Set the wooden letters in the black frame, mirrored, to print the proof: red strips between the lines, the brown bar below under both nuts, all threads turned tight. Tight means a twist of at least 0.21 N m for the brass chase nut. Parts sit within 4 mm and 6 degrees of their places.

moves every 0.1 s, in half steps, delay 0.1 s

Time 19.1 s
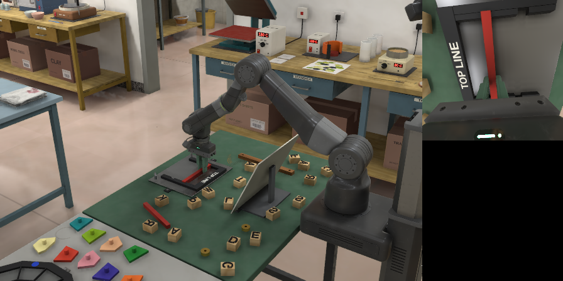C526 R484759700500600500419500559015e532636653

hold
hold
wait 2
R500486500
R500470498
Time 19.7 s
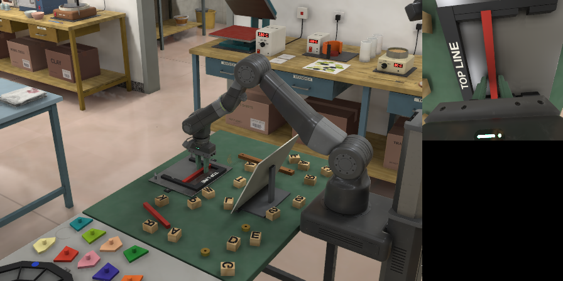C526 R484759700500600500419500559026e532636653

R499450494500498500500
R495440486500494500503
R479454466500482500500
R465476442500470500500
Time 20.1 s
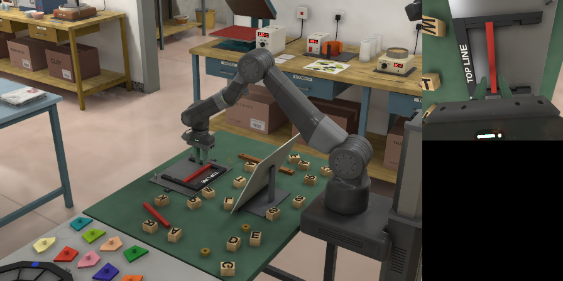C526 R483749698500600500417500556027e534631650

R450492420500460500500
R439498403500452500500
R435500396500448500500
R435498396500448500500
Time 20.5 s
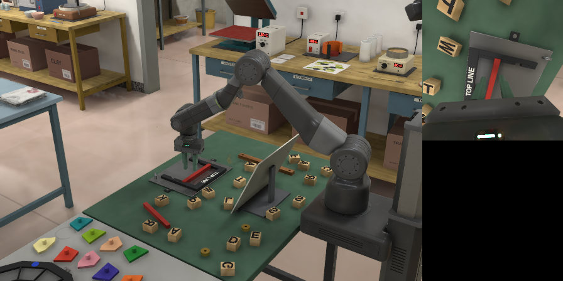C526 R471747680500600500404500527029e531630640

R435498396500448500500
R435498396500448502500
R435498396498448501500
R435498396498448500500
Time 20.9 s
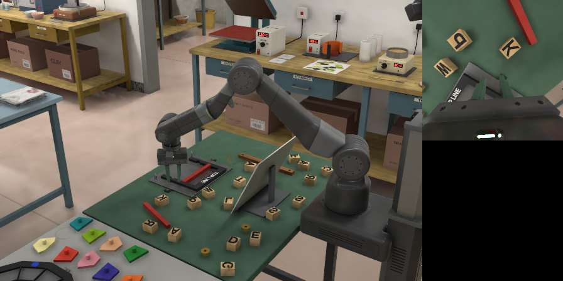C526 R456747657500600500401500487029e524632627

R436500398500448500500
R441500403500450502500
R453502423500460502500
R466508444500472500500
